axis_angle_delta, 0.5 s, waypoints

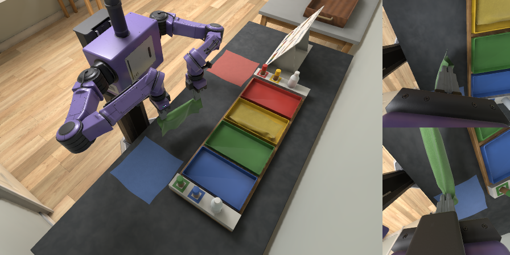R 351 -173 990, 5 -2 -100, 91 -42 6, 2. L 429 -2 990, 4 -2 -100, 91 -41 5, 2. Base. Camera 785 -632 1800, -30 48 -83, 87 50 -3

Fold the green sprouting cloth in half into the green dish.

right position: -1.3 1.0 1.1; rotation: -0.10 -0.12 -0.99 19.4; gripper: 0.5
left position: 4.1 -2.5 1.1; rotation: -0.10 -0.15 -0.98 19.5; gripper: 0.1
base: 0.0 0.0 0.0
